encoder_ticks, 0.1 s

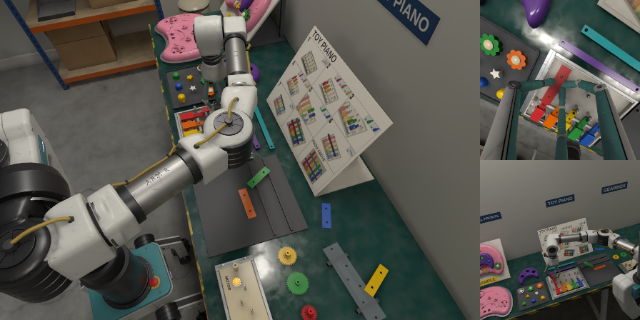R joints 94 -9 -86 60 -95 89 -12, 546 249 51, 3 7 -100, -18 -98 -7, 13, tips 0 -17 199, 7 9 198, -5 9 197. Torso joints 256. Base. Camera 304 -490 812, 22 54 -82, 90 -44 -5
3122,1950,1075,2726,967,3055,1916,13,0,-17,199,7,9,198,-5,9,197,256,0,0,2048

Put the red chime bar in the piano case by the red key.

3116,1951,1071,2728,964,3049,1917,0,0,-7,196,4,2,196,-2,1,195,256,0,0,2048
